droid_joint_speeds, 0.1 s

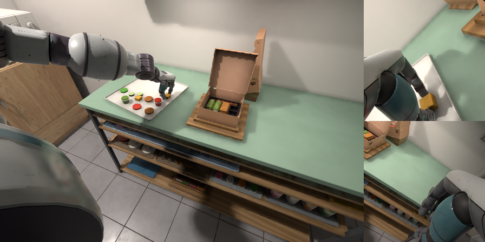R joints 149 81 -97 141 -96 70 -138, 521 -250 292, 1 0 -100, 93 38 1, 22, tips 21 36 153, 30 80 154, 6 79 154. L joints -16 98 25 102 48 -36 53, 697 633 28, 7 14 -99, -98 -18 -10, 13, tips 21 -32 153, 24 -77 154, 9 -54 87. Torso joints 366. Base. Head 44 44. Camera 215 56 539, 52 50 -69, 69 -72 0

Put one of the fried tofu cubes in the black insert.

[0.00, 0.00, 0.00, 0.00, 0.00, 0.00, 0.00, 0.81, 0.000, 0.000, 0.000, 0.000, 0.000, 0.000, 0.000, 0.000, 0.000, 0.00, 0.00, 0.00, 0.00, 0.00, 0.00, 0.00, 1.00, 0.000, 0.000, 0.000, 0.000, 0.000, 0.000, 0.000, 0.000, 0.000, 0.000, 0.000, 0.000, 0.00, 0.00, 0.00]
